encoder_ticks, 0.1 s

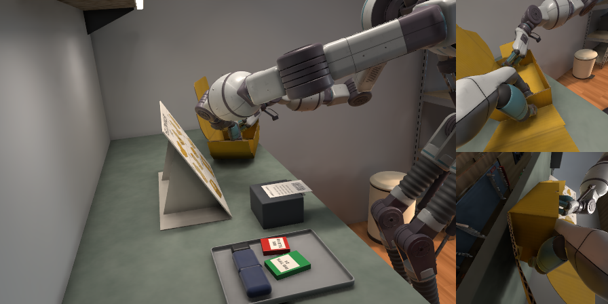R joints 18 45 1 111 68 -33 -96, 693 -401 43, 84 -20 -50, 23 97 -1, 0, tips 18 48 152, 35 65 154, 5 66 152. L joints 104 15 -101 73 123 -56 -51, 672 -150 33, -27 3 -96, 15 99 -1, 0, tips 21 -48 152, 29 -65 154, 7 -66 154. Torso joints 441. Base. Camera 751 1185 489, -2 -95 -32, -100 5 -8
2258,2565,2060,3308,2824,1668,957,0,18,48,152,35,65,154,5,66,152,3235,2220,901,2879,3447,1407,1464,0,21,-48,152,29,-65,154,7,-66,154,441,0,0,2048

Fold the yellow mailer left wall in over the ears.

2248,2561,2056,3304,2826,1684,940,0,26,79,138,29,45,144,6,57,149,3234,2218,900,2876,3445,1409,1462,0,26,-79,139,29,-44,144,7,-56,149,440,0,0,2048
